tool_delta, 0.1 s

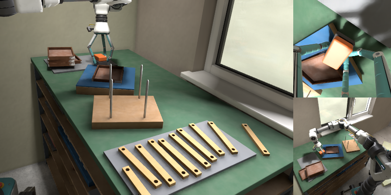R -198 430 1262, 7 97 -23, 84 7 54, 37, tips 0 -40 198, 4 16 193, -5 16 193. Base. Camera 1290, 4 44 90, 100 -8 0

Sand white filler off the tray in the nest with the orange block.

R494526501501507503485t501535491i488481492m506478495 B500500500
